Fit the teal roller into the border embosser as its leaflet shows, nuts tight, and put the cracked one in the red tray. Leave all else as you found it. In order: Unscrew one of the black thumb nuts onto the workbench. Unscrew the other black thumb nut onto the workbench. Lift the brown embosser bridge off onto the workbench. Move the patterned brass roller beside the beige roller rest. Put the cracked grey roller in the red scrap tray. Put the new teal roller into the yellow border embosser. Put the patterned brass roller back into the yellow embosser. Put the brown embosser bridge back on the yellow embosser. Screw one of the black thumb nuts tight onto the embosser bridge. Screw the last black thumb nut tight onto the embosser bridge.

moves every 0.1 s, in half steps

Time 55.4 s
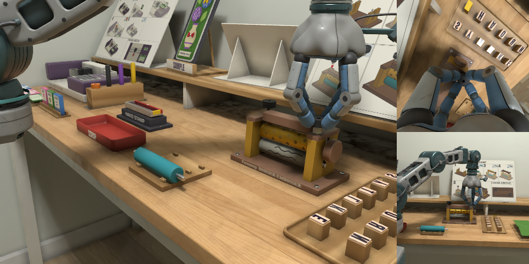C519 R547544390500600499415499448020t500480656i522500657m500519656r483500655e476486391

R500498503503390500500
R500498503500388500500
R501498501500388500500e503502476
R500498503500396500500
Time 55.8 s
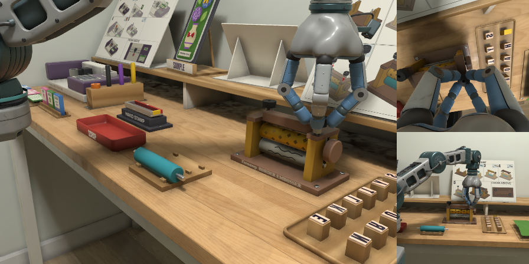C519 R547543390500600500480500402021t500480656i522500657m500519656r482500655e476488389

R502496504500434500500
R500492503501474499500
R502492504501496499500
R500492506
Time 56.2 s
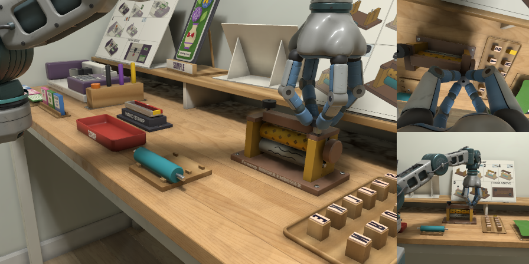C519 R547543390500600500510500400021t500480656i521500656m500520656r482500655e477488387

hold
hold
R500496506
R500498506
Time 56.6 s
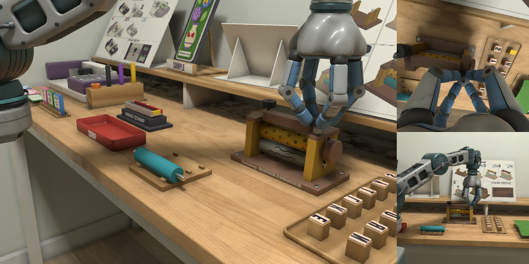C519 R547544390500600500509500400020t500480656i521500656m500520656r482500655e476488387

Rr516500491
hold
hold
R500498506500454500500e509490481
R500498506500408500500
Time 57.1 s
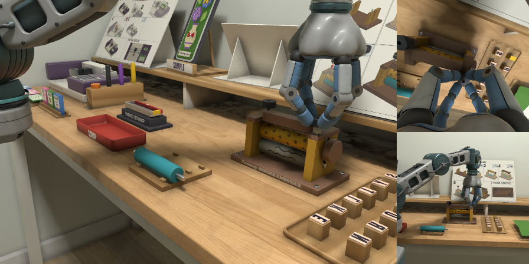C519 R547544389500600499531499405020t500480656i521500656m500520656r482500655e477488385

R500498506501388499500
R500498506503388500500
R500498506501388501500
R499498507501394501500
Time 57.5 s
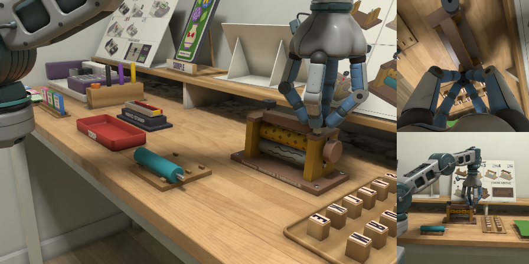C519 R548544389500600499591499458020t500480656i521500656m500520656r482500655e481488380

R499494507501432501500
R499492507
hold
hold
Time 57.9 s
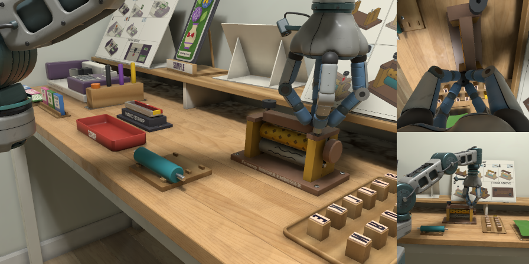C519 R548543389499600500597500477021t500480656i521500656m500520656r482500655e482487378

R498496509501500499500
R498498509
hold
hold
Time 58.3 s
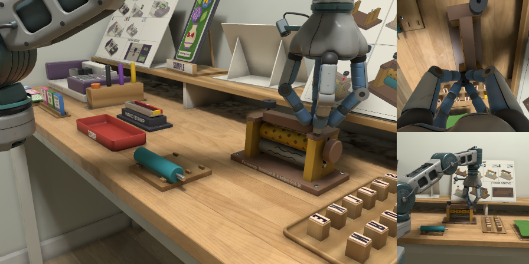C519 R548544389500600500597500478020t500480656i521500656m500520656r482500655e482487378

R498498509500454500500
R498498509500408500500t500509495r517500490
R499498507501388501500
R496498507501388501500
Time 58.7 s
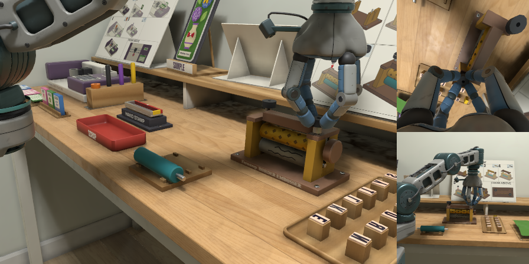C519 R548544389500600500592500540021t500480655i521500656m500519656r482500655e484488375

R496498507501386501500
R496498507501386501500
R495498506501386501500
R495498506500386500500
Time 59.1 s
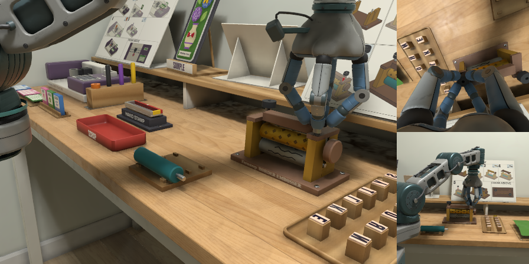C519 R548544390500600500532500595021t500480655i521500656m500519656r482500655e484487372

R495498506500388500500
R495498506500388500500
R493498505500386500500
R494498503500386500500
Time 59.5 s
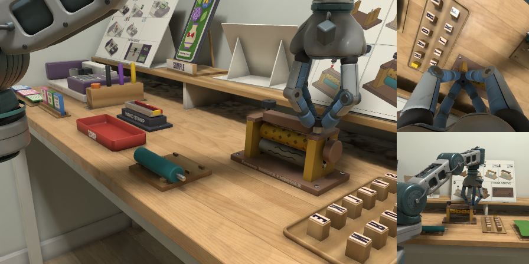C519 R548544390500600500451500587021t500479656i521500656m500519655r482500655e485487371

R494498503499388501500m500484491
R496498502499392501500
R496498502500410500500
R496496502500434500500
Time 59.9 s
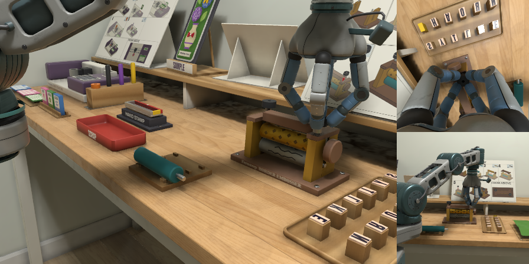C519 R548543390500600500406500533021t500479656i521500656m500519655r482500655e485487371

R496494502500466500500
R497492500
R497492500
hold
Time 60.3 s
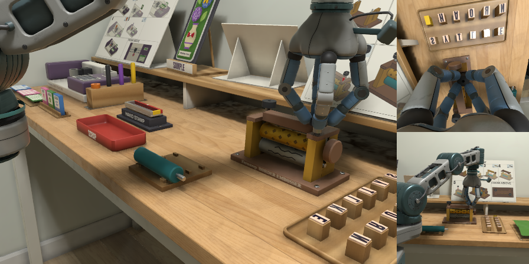C519 R548543390500600499403500524021t500479656i521500656m500519655r482500655e485487371

R497492500500500500500
hold
hold
R499490501
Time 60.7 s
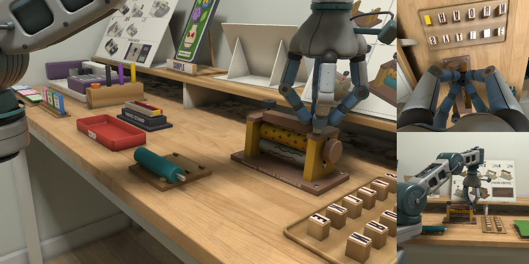C519 R548543390500600499403500523021t500479656i521500656m500519655r482500655e485487371

hold
R499490501501502499500
Rt500510496i479499488m500484492
hold
hold
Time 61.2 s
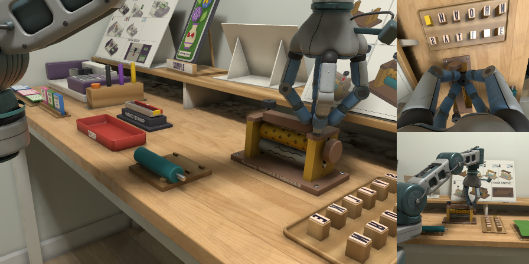C519 R548543390500600500403500523021t500480656i522500657m500520656r482500655e485487371

R497496500
R499498499t500507497i483499492m500487494r513499494
R499498499t500502499i494500498m500496498r504500498
Rt500499500i501500500m500501500r499500500
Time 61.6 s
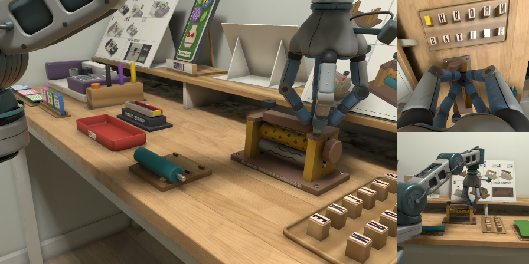C519 R548543390500600500403500523022t500479656i522500657m500520656r482500655e485487371

Rt500497500i503500500m500503500r497500500
Rt500497500i503500500m500503500r497500500
hold
R500502500t500498500i502500500m500503500r497500500
Rt500497501i502500500m500503501r496500501
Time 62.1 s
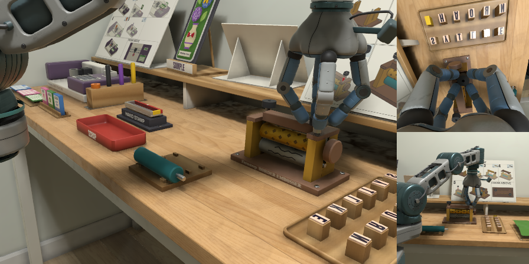C519 R548543390500600500403500524029t500476656i526500657m500524656r478500655e485487371

R500500500500508500500m500504501r495500502
R500500500500546500500t500498501r496500502
R500500500500588500500i501500500
R499500501500608500500t500499500
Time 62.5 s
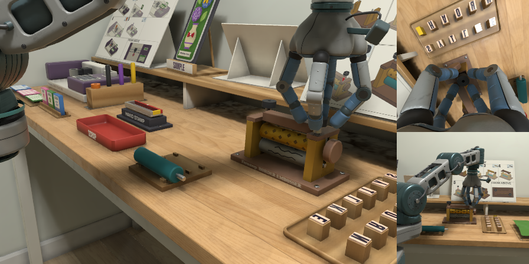C519 R548543390500600500411500545035t500473657i527500657m500527657r474500657e485487371

R499500501500612500500r499500500
R500500500500614500500r499500500
R499500499500614500500
R499500499500612500500
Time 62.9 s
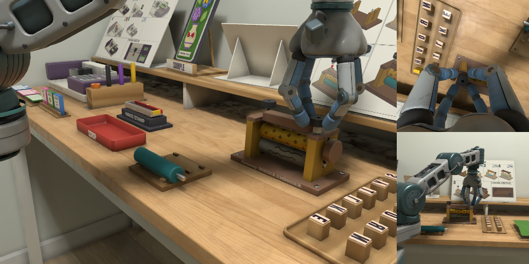C519 R548543390500600500474500596036t500472657i528500657m500527657r473500657e485487372

R499500501501612501500
R500500500501614501500e497496503
R499500499500614500500
R499500499499612501500
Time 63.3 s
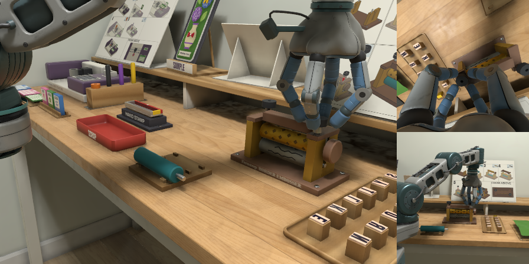C519 R548543390500600500563500578036t500472657i528500657m500527657r472500657e484487373

R499500501500612500500
R499500501500612500500
R500500500500612500500
R500500500500612500500
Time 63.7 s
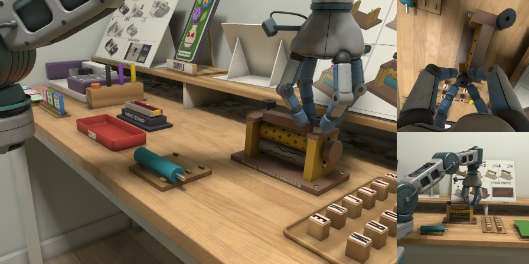C519 R548543390500600500600500506036t500472657i528500657m500527657r472500657e482487377

R500500500500612500500
R500500500500612500500
R500498500499612499500
R500498500497612500500e490506523
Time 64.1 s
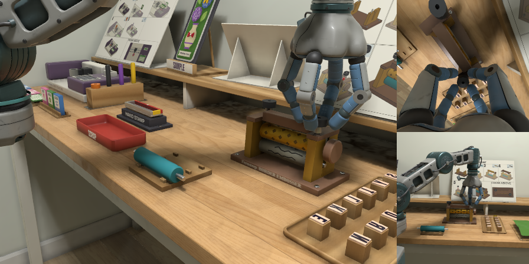C519 R548543390500600501571500430036t500472657i528500657m500527657r472500657e479487382

R501498501499612501500
R501498499500612500500
R500498503499610499500
R502496504499608499500
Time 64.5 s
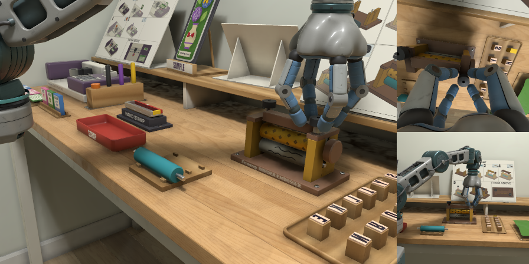C519 R547543390500600500496500400036t500472657i528500657m500527657r472500657e476486387

R503498503499608499500
R503496500499610499500
R501500501500608500500
R499504501500588500500
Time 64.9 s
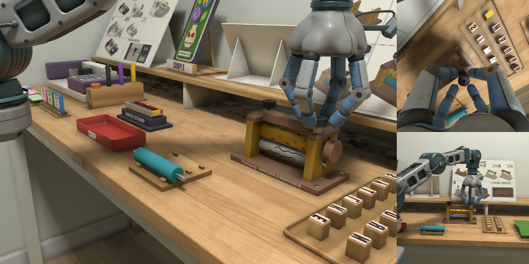C519 R548543390500600500425500434036t500472657i528500657m500527657r472500657e477488391

R499502501497564500500
R499500501497536500500
hold
R500500500500502500500
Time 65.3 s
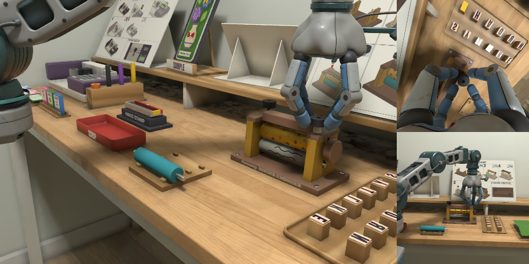C519 R548543390500600500408500461036t500472657i528500657m500527657r472500657e477486391

Rt500504500i496500500m500496500r504500500
hold
Rt500504500i496500500m500496500r504500500
Rt500504500i495500500m500496500r504500500
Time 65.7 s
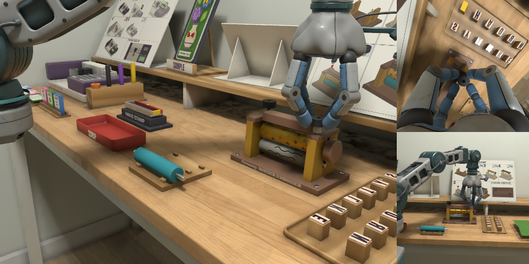C519 R548543390500600500408500461029t500476657i524500657m500524657r476500657e477486391

Rt500504500m500496500r504500500
Rt500501499i498500499m500498499r502500499
Rt500504498i492500496m500492496r507500497
Rt500507496i485500493m500486493r513500494
Rt500508496i485500493m500486493r512500494
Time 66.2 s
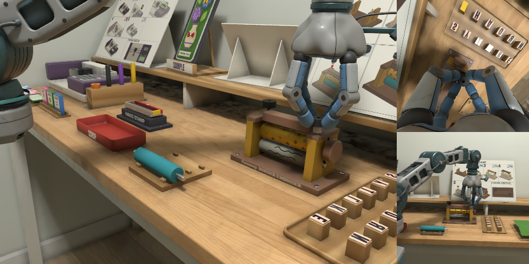C519 R548543390500600500408500461022t500480656i522500657m500521657r481500656e477486391

hold
hold
Rt500506497i486500493
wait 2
R500498500500454500500t500508496i484500492m500485492r513500493
R500498500500406500500t500509496i482500491m500482491r515500492
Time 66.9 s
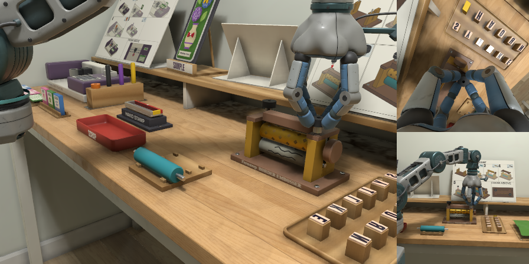C519 R548543390500600499414500450021t500481656i521500657m500521656r481500656e477486391

R499498501501388499500t500510495i480500489m500480490r517500491e491508495
R501498501503388500500e500526494
R501498501500388500500m500481490
R501498501500388500500e506506479
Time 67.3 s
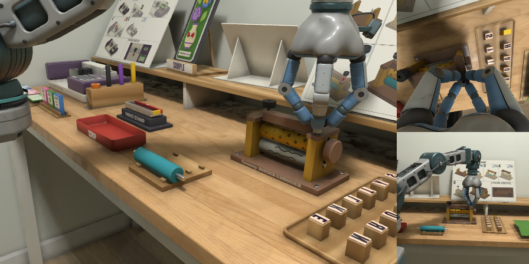C519 R548543390500600500479500402021t500481655i521500656m500520656r482500656e476488389

R501498501500388500500
R501498501501386499500
R500498503503388500500
R502498504503388500500
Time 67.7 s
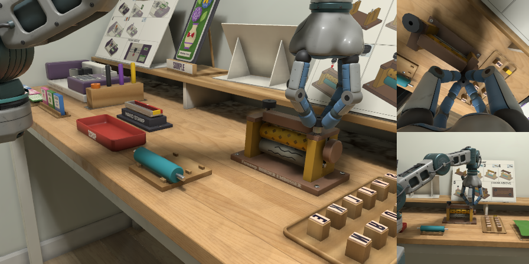C519 R548543390500600499558499419021t500481655i521500656m500520656r481500656e478488384

R502498504501388501500
R502498504501388499500
R502498504503386500500
R499500504501386501500
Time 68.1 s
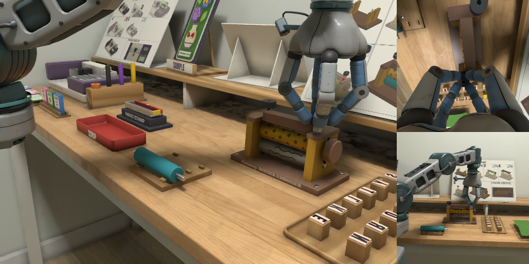C519 R548543390500600500599500489021t500481655i521500656m500520656r481500656e481487378

R499502504501388501500
R499502504501388501500
R500502503501388501500
R499502504501388501500
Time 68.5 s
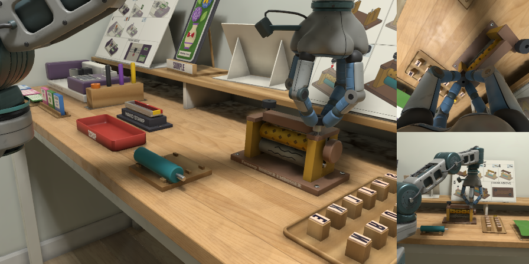C519 R548543389500600500575500567021t500481655i521500656m500520656r481500656e484487374

R499502504500388500500
R499500504500388500500
R499500504501388501500
R497500503501388501500
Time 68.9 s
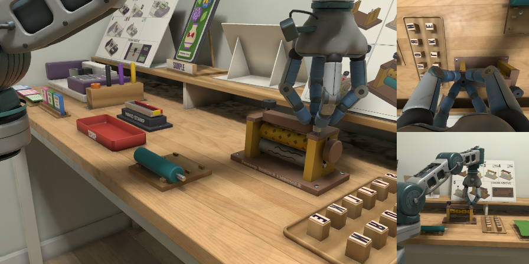C519 R548543390500600500501500600021t500481655i521500656m500520656r481500656e484487372

R497500503500388500500
R497500503500388500500
R499500501500388500500
R499500501500390500500
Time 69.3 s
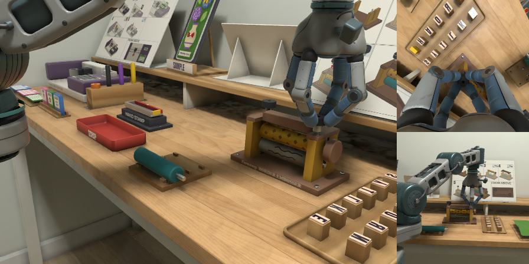C519 R548543390500600500426500568021t500481655i521500656m500520656r482500656e485487371

R499500501500410500500
R499500501500436500500
R499498501500468500500
R499494501499490501500
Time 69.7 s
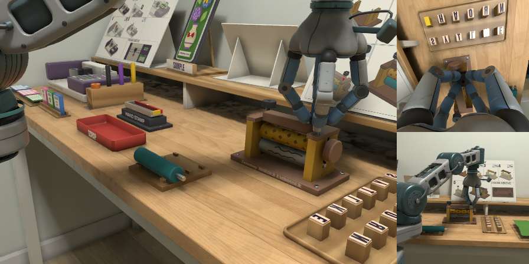C519 R548543390500600500403500524021t500481655i521500656m500520656r482500656e485487371

Rt500508497i484500492m500484492r514500492
R500498500500502500500t500509496i482500491m500482491r517500491
Rt500510495i481500490m500481490r518500490
Rt500508496i484500492m500484492r514500492
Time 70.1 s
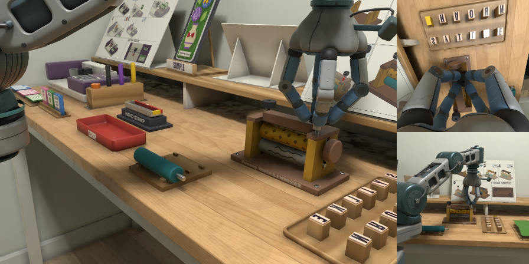C519 R548542390500600500403500523021t500480656i521500656m500520656r482500656e484486371

R500498500t500506498i487500494m500488494r511500494
R500484500
R497470500
R488458495t500507497i486500493m500486493r512500494
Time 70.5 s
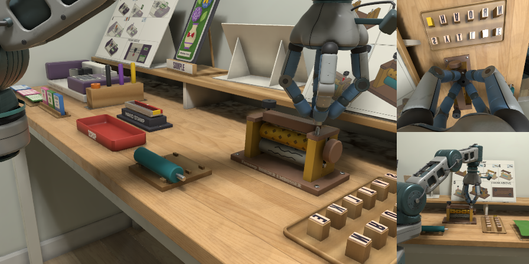C519 R548540390500600500403500524021t500480656i521500657m500520656r481500656e482483372

R480456487t500506497i487500494m500488494r511500494
R469474477e483474465
R456498471
R450514462t500508496i484500492m501484492r514500492
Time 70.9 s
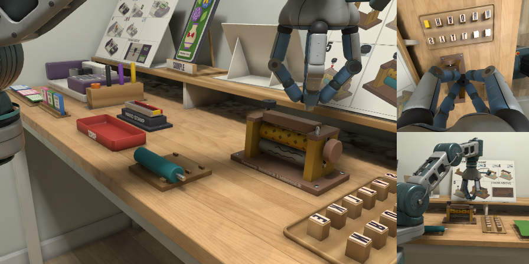C519 R541533386501600499403501524021t500480656i521500656m500520656r481500655e479478366

R446528464t500510495i482500491m501482491r516500491
R446538467i481500490m501481490r517500491
R449546467t500510495
R452564469
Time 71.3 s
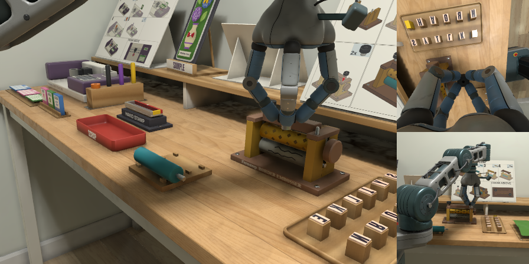C519 R531540379501600499403502524020t500480656i521500656m500520656r482500655e479485353

R455584472
R470596483
R486594495t500509496i482500491m501483491r515500492e479588478
R497576500t500506497i487500494m501488494r510500495e482574487
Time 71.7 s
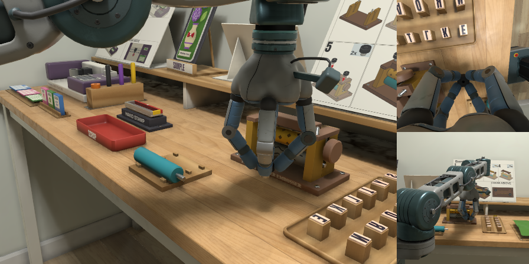C519 R525556375500600499403500524020t500481656i521500656m500520656r482500655e474503345

R499554499t500507497i485500493m501486493r513500494e488556492
R500534500t500509495i483500491m501484491r515500492
R500522500t500506497i488500494m501489494r510500495
R500510500t500502499i495500498m500495498r504500498e494512497
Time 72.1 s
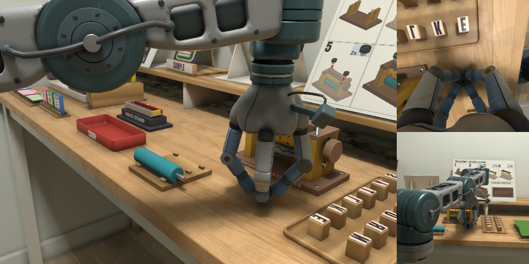C519 R525568375500600499403500524021t500480655i521500656m500520656r481500655e473511344

R500504500t500499500i501500500m500501500r499500500e491506498
Rt500497500i503500500m500503500r497500500e491502498
Rt500495500i505500500m500505500r496500500
Rt500491501i508500501m500509501r491500501
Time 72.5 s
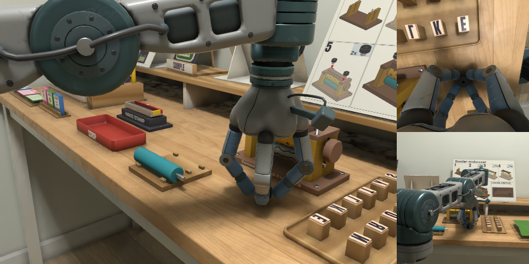C519 R525568375500600500403500524027t500477656i524500656m500523656r478500655e471512344

Ri507500501m500508501r491500501
Rt500495501r493500501
Rt500498501r496500501
hold
Ri501500500m500501500
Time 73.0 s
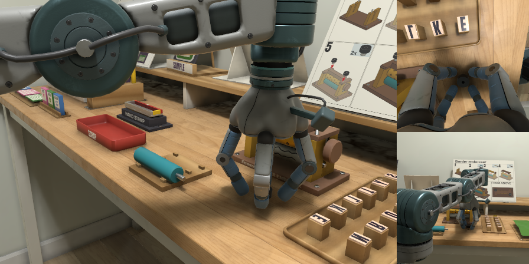C519 R525568375500600500403500524043t500469657i531500657m500531657r469500657e471512344

hold
hold
R500478500500502500500
R500456500500512500500t500499500i501500500m500501500r498500500
R500442500500546500500
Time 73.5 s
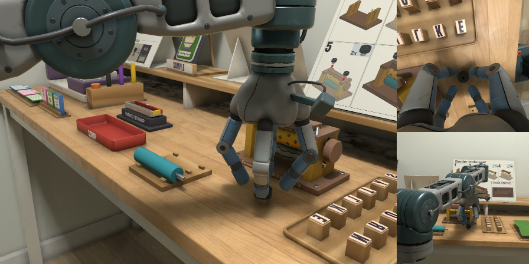C519 R525564375500600500404500527044t500469658i532500657m500532657r469500657e471507344

R500440500500582500500
R500440500500600500500t500499500
R500446503500604500500
R502452510500604500500
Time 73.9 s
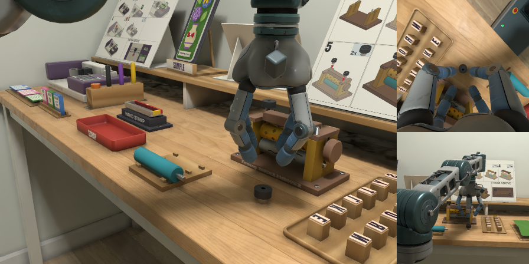C519 R525550375500600500451500587046t500467658i532500657m500532657r467500657e467495344

R502458515500604500500
R504462525500604500500
R505468530499602499500
R507474534499602499500
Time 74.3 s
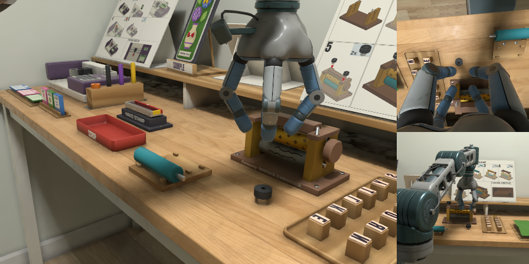C519 R526543380500600500526500597046t500467658i532500657m500532657r467500657e464487348

R506478535500604500500
R506480535500604500500
R507482534499602499500
R507484531499592499500
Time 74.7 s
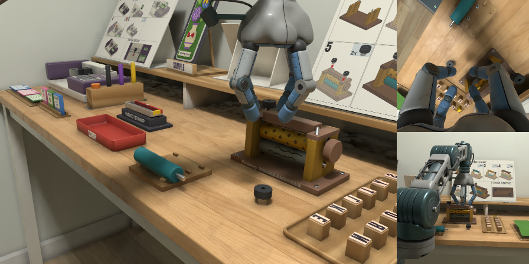C519 R527539388500600500585500552046t500467658i532500657m500532657r467500657e463482355

R507486528500582500500
R508488529500580500500
R507490534500590500500
R507492537500600500500
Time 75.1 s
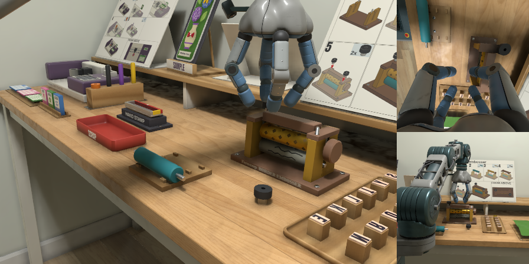C519 R528536394499600501599501489046t500467658i532500657m500532657r467500657e465482362

R506492538499604499500
R506492538499604499500
R507492539499602499500
R507492539499602499500
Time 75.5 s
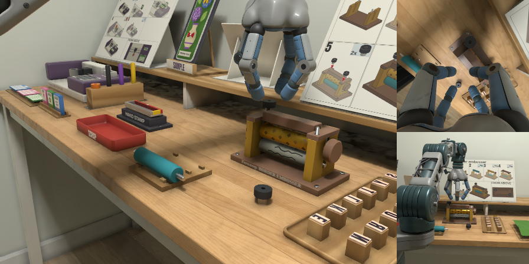C519 R530534403500600501564501423046t500467658i532500657m500532657r467500657e467479372

R507494542499604499500
R507496545499604499500
R507498545497602500500
R509502546499602501500
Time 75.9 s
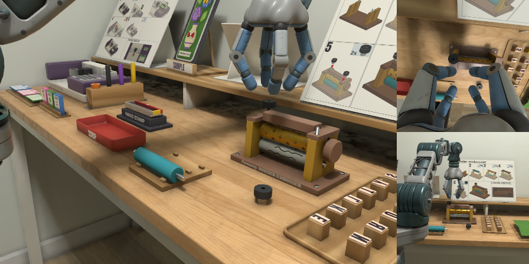C519 R532533412500600500491500400046t500467658i532500657m500532657r467500657e470477386

R509504552499604499500
R509512549499600499500e504510561
R506526544499590499500
R507534528499570499500
